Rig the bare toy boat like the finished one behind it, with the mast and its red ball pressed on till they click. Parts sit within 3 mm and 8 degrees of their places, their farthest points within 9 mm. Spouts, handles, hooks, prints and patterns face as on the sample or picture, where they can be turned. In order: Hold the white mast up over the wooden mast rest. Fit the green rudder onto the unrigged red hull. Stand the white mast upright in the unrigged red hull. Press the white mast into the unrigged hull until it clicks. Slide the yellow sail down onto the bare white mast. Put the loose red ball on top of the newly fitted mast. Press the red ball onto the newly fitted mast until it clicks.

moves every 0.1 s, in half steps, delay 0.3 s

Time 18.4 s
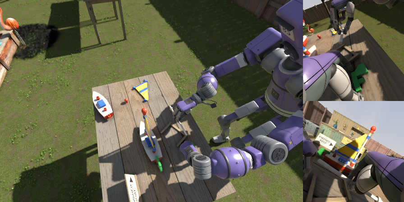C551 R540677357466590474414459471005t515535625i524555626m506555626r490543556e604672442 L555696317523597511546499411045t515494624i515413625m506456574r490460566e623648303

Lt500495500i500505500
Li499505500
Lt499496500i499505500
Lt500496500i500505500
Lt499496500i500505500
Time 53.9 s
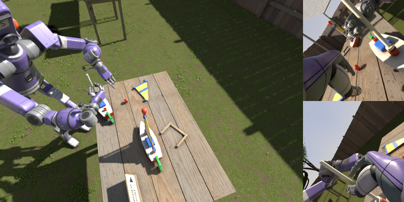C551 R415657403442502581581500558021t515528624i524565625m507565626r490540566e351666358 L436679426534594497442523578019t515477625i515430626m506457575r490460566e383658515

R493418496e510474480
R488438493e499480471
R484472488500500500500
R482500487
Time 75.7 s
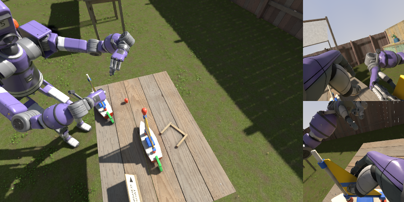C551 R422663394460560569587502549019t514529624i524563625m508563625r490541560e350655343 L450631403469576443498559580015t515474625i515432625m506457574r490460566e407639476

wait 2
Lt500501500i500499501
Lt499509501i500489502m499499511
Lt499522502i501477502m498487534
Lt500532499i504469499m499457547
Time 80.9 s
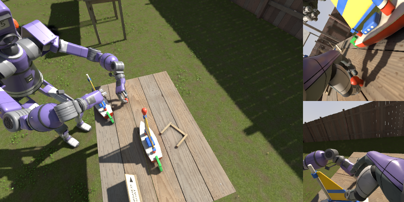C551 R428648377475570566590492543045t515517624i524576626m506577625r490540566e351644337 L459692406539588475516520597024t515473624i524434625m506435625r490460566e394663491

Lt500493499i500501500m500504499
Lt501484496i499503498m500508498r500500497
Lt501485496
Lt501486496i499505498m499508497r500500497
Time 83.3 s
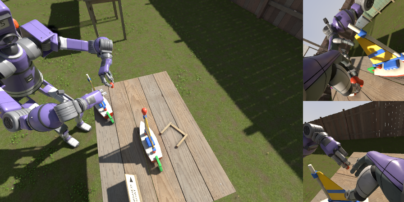C551 R428648377475570566590492543045t515517624i524576626m506577625r490540566e351644337 L441651405534587466533523592018t516470624i523438625m506437625r490457555e400649495

L432422501498514499500
L431434503500514500500
L430454505500514500500
L445484502500512500500
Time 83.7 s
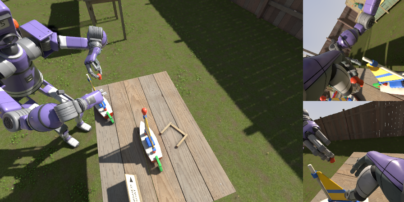C551 R428648377474570567590492543045t515517624i524576626m506577625r490540566e351644337 L428633404530587461542524587018t516470624i523438625m506437625r490457555e402643494

L471506501
L493516500
L502510501499500502500
hold
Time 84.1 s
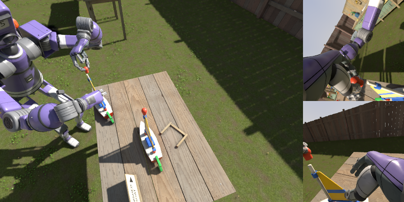C551 R428648377474570567590492543045t515517624i524576626m506577625r490540566e351644337 L414624405527587458550524583018t516470624i523438625m506437625r490457555e404639493

hold
hold
L501506498
L501510498501500503500
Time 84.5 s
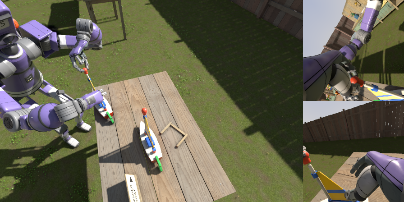C551 R428648377475570566590492543045t515517624i524576626m506577625r490540566e351644337 L413626405527587458551525583018t516470624i523438625m506437625r490457555e403640494

L500512500
L500510500
L500510500
L500510500
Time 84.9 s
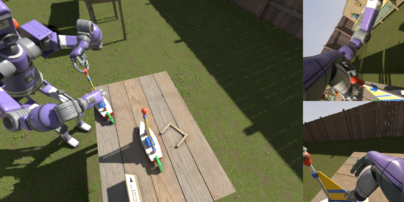C551 R428648377475570566590492543045t515517624i524576626m506577625r490540566e351644337 L413627405526587458550525583018t516470624i523438625m506437625r490457555e403641494

L500508500
hold
hold
Lt500481494i499508498m500512495
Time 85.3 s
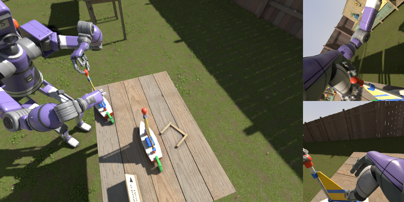C551 R428648377475570566590492543045t515517624i524576626m506577625r490540566e351644337 L413629405525587458550525583018t515470624i523438625m506437625r490457555e402642495

Lt500478492i499510497m500514494
L502504501t501474490i498512496m499515493
L502508501503500499500t501480493i498509497m499512495
Lt501493498i499503499m500504498
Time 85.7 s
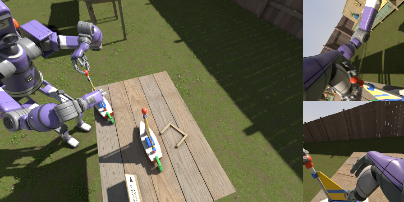C551 R428648377475570566590492543045t515517624i524576626m506577625r490540566e351644337 L413629405525587458550525583018t515470624i524438625m506437625r490457555e402642495

L500502500500500500500t501501500i500499500m501500500
Lt501501500i500498500m500499500
Lt500501500i500498500m500498500
Lt500502500i500497500m500498500
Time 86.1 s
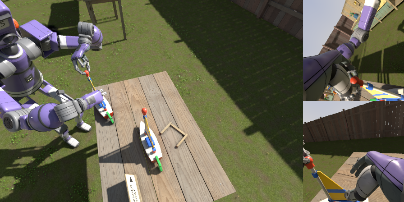C551 R428648377475570566590492543045t515517624i524576626m506577625r490540566e351644337 L414630405526588459551524583019t515471624i523438625m506437625r490457555e402643495

Lt500505500i500495500m500494500r500501502
Lt500504500r500501505
Li500497500m500497500r500501505
Lr500501505
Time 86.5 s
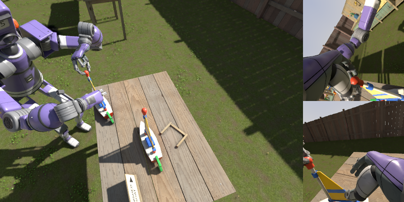C551 R428648377475570566590492543045t515517624i524576626m506577625r490540566e351644337 L414630405526587459551524583024t515473624i524435625m507434626r490457555e402643495

Lr500501505
L500494500r500501504
L502488501t500497500i500502500m500503500r500501504
L502484501t500495500i500504500m500506500r500501502
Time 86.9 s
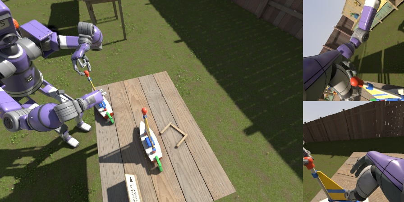C551 R428648377475570566590492543045t515517624i524576626m506577625r490540566e351644337 L414630405526587459551524583031t515476624i524431625m507430626r490458562e402643495

L502484501t500495500i500504500
Lt500496500i500504500m500506500
Lt500496500i500504500m500506500
Lt500496500i500504500m500506500
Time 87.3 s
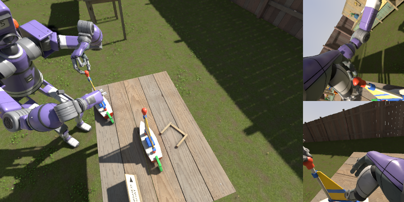C551 R428648377475570566590492543045t515517624i524576626m506577625r490540566e351644337 L414628405526587459551524583025t515473624i524433625m507434626r490460566e402642495

Lt500496500i500505500m500506499
Lt500496500i500505500m500506499
L500502500t500498500i500505500m500505500
L500506500t500495498i500502499m500502499
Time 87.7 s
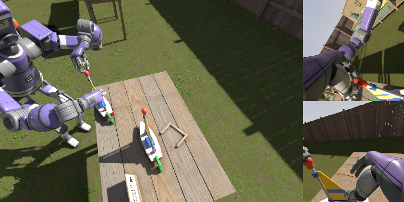C551 R428648377475570566590492543045t515517624i524576626m506577625r490540566e351644337 L414627405526587459550524583015t515469624i524438625m507441626r490460566e403641494

L500510500t501491497i499502498m499502498r500500498
L500516500t501492498i499502499e497502505
L501520498r500500497e496502511
L501524498t501495499m500504499e495508509
